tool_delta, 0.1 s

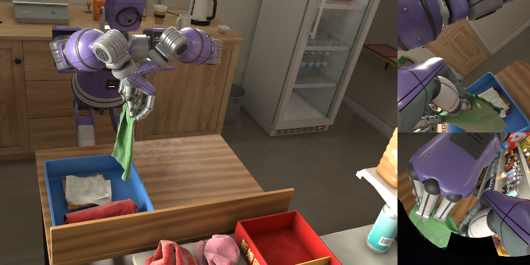R -90 604 1054, -6 99 -12, 92 10 38, 0, tips 15 36 126, 22 51 126, 4 51 127, -13 47 121. L -120 603 1134, -6 99 -14, 92 11 38, 0, tips 13 -36 125, 20 -49 125, 4 -50 126, -12 -47 122. Base. Camera 927, 8 52 85, 99 -16 0

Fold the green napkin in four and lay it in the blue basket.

R497494509500500500500t502522492i499491496m500493496r500500500 L497494510500500500500t504481494i499511496m501505497r500500500 B500500500
